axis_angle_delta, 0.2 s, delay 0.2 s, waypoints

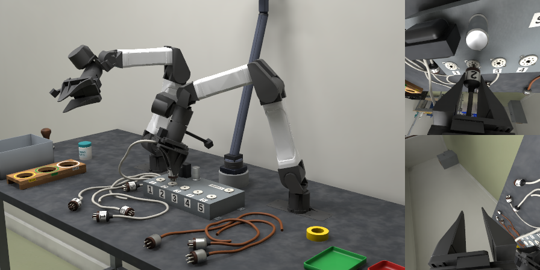R 418 -341 296, 79 48 -39, -42 -3 -91, 39. L 231 -50 94, 39 -18 -91, 42 91 1, 31. Camera 1539 1267 692, -71 -65 -25, -67 74 -2

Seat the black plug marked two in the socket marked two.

right position: 0.0 0.0 0.0
left position: 0.1 0.0 -0.1; rotation: 0.26 -0.68 -0.68 0.3; gripper: 2.2
